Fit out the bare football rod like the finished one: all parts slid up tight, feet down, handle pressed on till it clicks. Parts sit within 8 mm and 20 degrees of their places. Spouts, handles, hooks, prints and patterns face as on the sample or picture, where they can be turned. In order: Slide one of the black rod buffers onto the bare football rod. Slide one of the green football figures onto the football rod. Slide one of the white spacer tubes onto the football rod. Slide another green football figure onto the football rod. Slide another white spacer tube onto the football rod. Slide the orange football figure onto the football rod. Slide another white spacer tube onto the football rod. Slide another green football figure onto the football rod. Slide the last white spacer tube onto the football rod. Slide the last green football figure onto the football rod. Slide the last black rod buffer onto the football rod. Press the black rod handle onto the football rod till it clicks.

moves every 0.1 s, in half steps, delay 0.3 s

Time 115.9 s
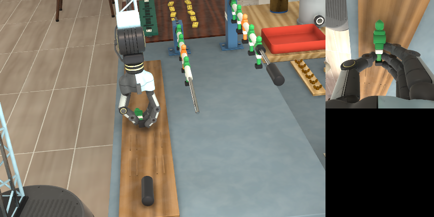C528 R467706617502600499599498515007t500482674i530516677m500512678r470517677e444581716

R552436413504576490500e540436416
R559442414506574489500e534440416
R565448418507574486500e529440419
R568456424507574486500e522452423
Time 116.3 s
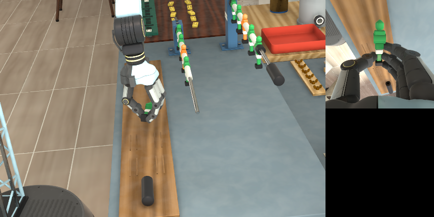C528 R474692600510600498593490466007t500482674i530516677m500512678r470517677e454567702

R567480442509574485500e515466437
R560506466511572485500e510484450
R550534494512566486500e505498470
R540550513510556487500e502512484
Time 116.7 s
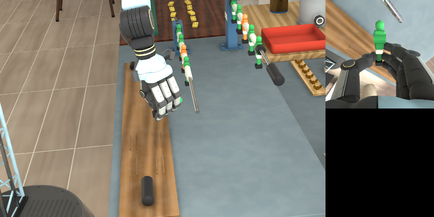C528 R487680582517598496560487421007t500482674i530516677m500512678r470517677e460555684

R527548517507540491500e499516498
R517534515504526494500
R506518510503512497500
hold
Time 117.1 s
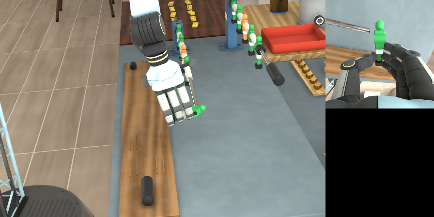C528 R498686578524597495515491402007t500482674i530516677m500512678r470517677e461554676

hold
hold
hold
hold
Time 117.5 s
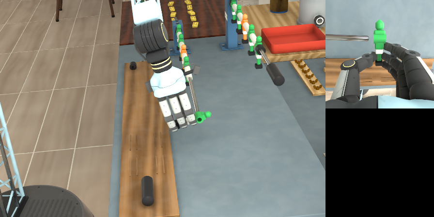C528 R501690580526596494503493400007t500482674i530516677m500512678r470517677e461555675

hold
Rt500537479i500477490m500476488
R499498503497500499500
R499498507
R498498512497500499500
R498500516
R498500520498498501500
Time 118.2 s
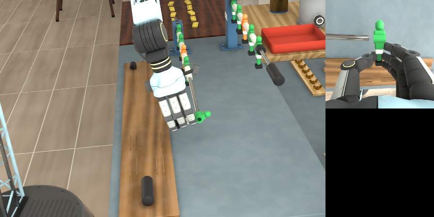C528 R500690581526596493503492400007t500482674i530515677m500512678r470517677e461555676

R498500527498496501500
R498498536498496501500e494500533
R497500545498496501500e492498542
R496500552498496501500e491496545
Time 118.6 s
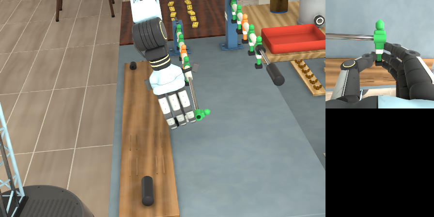C528 R500690584527596492504490401007t500482674i530516678m500512678r470516677e461555680

R497500560500496500500e489492550
R496500567e486490556
R495500576e485488556
R495500582e482486560
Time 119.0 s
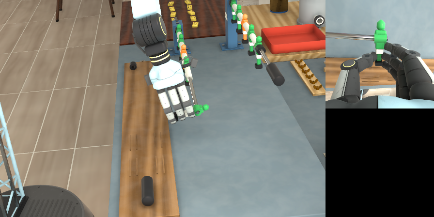C528 R500690593527596491506489401007t500482674i530517678m500512678r470516677e459554687

R494500585e480484561
R493502587t500536479i500475488e477488564
R493502587e475484565
R494500589e474482563
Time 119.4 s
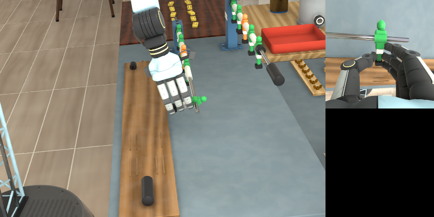C528 R499690608527596491506489401007t500482674i530517678m500512678r470516677e456551699

R494500589e474484561
R496500588e471486560
R494500585
R494502578
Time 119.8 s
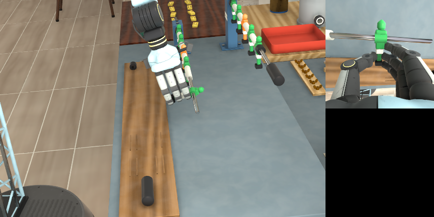C528 R498690625527596491506489401007t500482674i530517678m500512678r470516677e452548712

R497500564
R498500551
R497500534
R500500520
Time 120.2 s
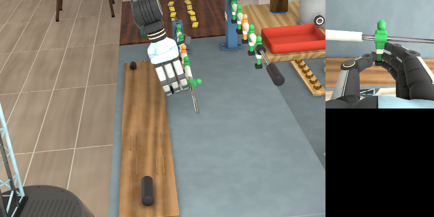C528 R497690640527596491506489401007t500482674i530517678m500512678r470516677e446544723

R499500509t500536480m500475487
hold
hold
hold
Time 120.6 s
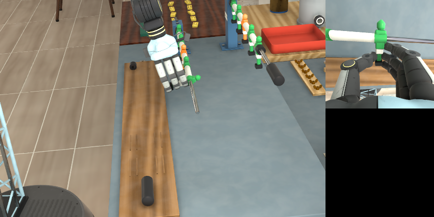C528 R497690646527596491506489401007t500482674i530517678m500512678r470516677e444542727

Rt500519492i500487495m500487494r500489496
R499496503t500501500i500499500m500499500r500499500
R493490503t500499500i500501500m500501500r500501500e492498512
R486482504
R473476507t500500499i500500499m500500499r500501499
R461474514t500500499m500500499r500502500
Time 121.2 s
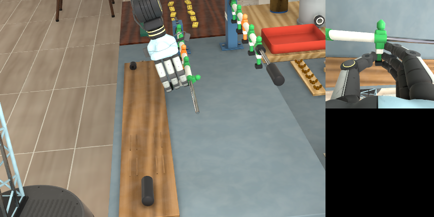C528 R497690646527596492506489401008t500481675i530518678m500513678r470516678e444542727

R445492523t500496499i500503499m500503499r500505500
R440514532t500491500i500508500m500507498r500510501
R457544527t500490501i500509500m500511499r500510501
R482566514e492562516
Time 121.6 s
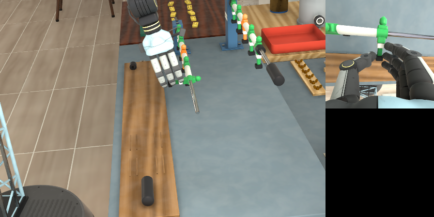C528 R492686648527596492507489401018t500478675i530519678m500520679r470517677e441539731

R510576504t500497501m500504500
R533574501
R546558502
R549540503
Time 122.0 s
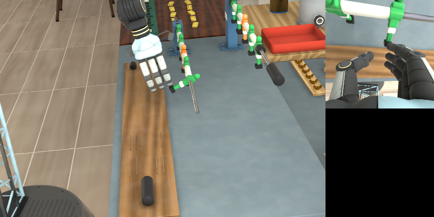C528 R484693653527596491507489401034t500470675i530527678m500528678r470527678e437546737

R538520503
R525508503
R511500500
hold
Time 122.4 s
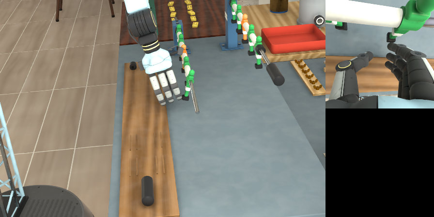C528 R492706654526596492507489401036t500469676i530528678m500529678r470528678e441555731

hold
hold
Ri500501500m500500501r500501500
Rt500491503i500515504m500509503r500514503
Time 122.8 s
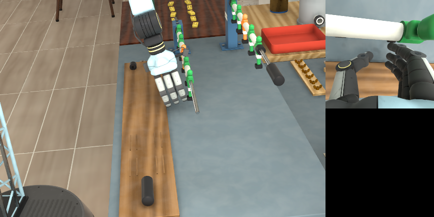C528 R495707654527596492507489401036t500469676i530528678m500529678r470528678e442555729

Rt500471507i500544504m500529506r500545503
Rt500451504i500577490m500549503r500577491
Rt500448498i500572482m500551497r500579477
Ri500548481m500536494
Rt500478494i500521488
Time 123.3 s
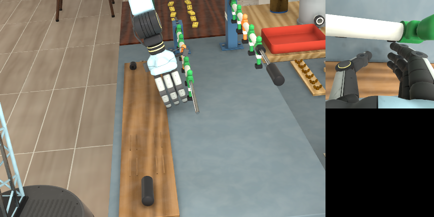C528 R495707654527596492507489401053t500461679i530544682m500538681r470543682e442555729

Ri500514489r500510493
Rr500505496
Rt500499499m500499500
R493498505498496501500t500504499m500495500
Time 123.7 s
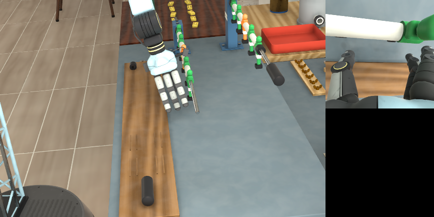C528 R495707654527596492507489401152t500413678i530616665m500589679r470619661e442555729

R486496513499492503500t500507500m500491500
R473492524497484503500t500509500m500490500e475502534
R462488533496478506500t500510500m500490500e463502550
R451486544494472507500t500509499m500490499e455500558
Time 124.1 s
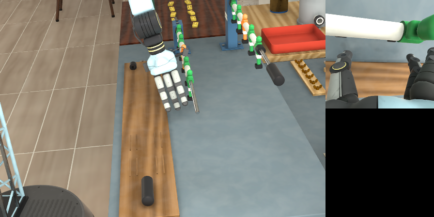C528 R495707654527596492508489401152t500410676i530624657m500588678r470624657e441555730

R446486551493468509500t500507499m500489499
R450488558493468509500t500506499m500489499
R455490562495468509500t500506500m500490500
R459494567495466509500t500507500m500489500e446498553
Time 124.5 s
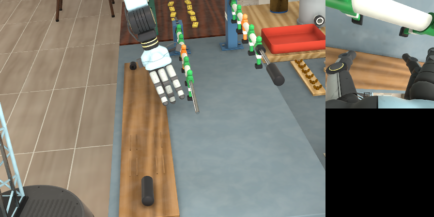C528 R487705661524597493524487404130t500421677i530625657m500575678r470624657e435555739

R465496571495466509500t500508500m500489501e446496551
R467498572495466509500t500509500m500488500e448494546
R469498571498466510500t500509500m500488500e449492543
R469498571498466510500t500509500m500488500
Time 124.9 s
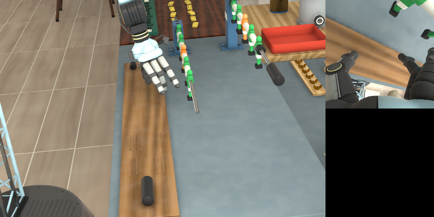C528 R477703675520598494547485413110t500428676i530625657m500562678r470624657e424554751

R470498573497466508500t500509500m500488500
R468498574499466507500t500509500m500488500
R468498574499466507500t500509500m500490500e449488534
R469498571499468507500t500509500m500495500e447494533
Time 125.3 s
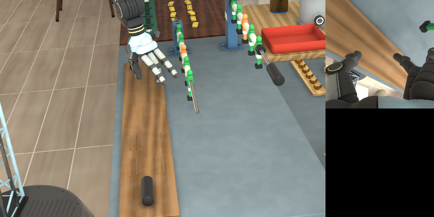C528 R471702690515599495568486428087t500437676i530625657m500548678r470624657e412553761

R468496574499466509500t500510500m500497500e450490530
R468496574499466509500t500511500e453488526
R469498571499466507500t500512500e454492524
R471498571499466507500t500501500m500498500e455490523
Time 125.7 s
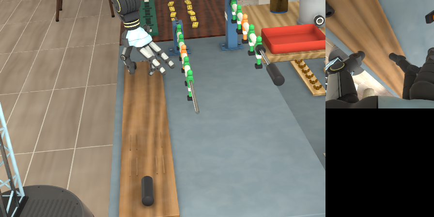C528 R464702706511599496585489448066t500447676i530625657m500536678r470624657e401551768

R473498574500466506500t500510498i500497503m500482496r500497503e459490522
R475500575501466508500t500502500i500501500m500499500r500501500e460494519
R480500576501466508500t500505500e463494516
R482504566500470506500i500501499m500509502r500501499e471500514
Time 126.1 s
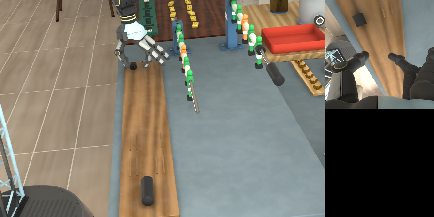C528 R458701722506600498596493471054t500458676i530625657m500535678r470624657e391548774

R488502559502474506500t500502500e479502511
R494504542502482504500
R498502527501488502500t500501500i500502498r500503497
R498500512r500503497
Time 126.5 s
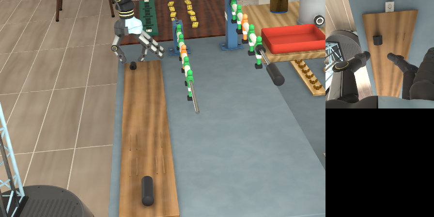C528 R453701738502600499600498495047t500462676i530624657m500533678r470624658e383548777

hold
hold
hold
Rr500504496
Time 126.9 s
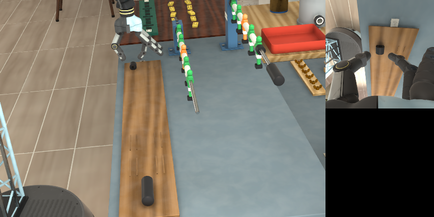C528 R452702744500600499600500506048t500463676i530623659m500534678r470622659e380548778

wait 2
R502510499t500503500i500502498m500496500r500503498
R502522499t500505500m500495500
R500536500m500495500
R500542500t500501500m500498500e505538496
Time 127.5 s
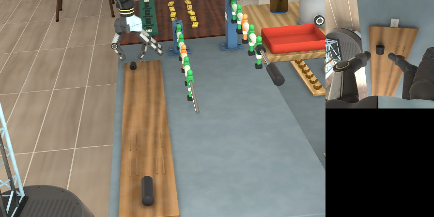C528 R452702744500600500600500505048t500463676i530623659m500534678r470622659e381548778

R501536502t500508498i500501499m500488496r500497502
R500524500t500501500i500503497m500499500r500501500
Rt500504499i500502498m500494499r500500501
Rt500499501i500504496m500505502r500502498
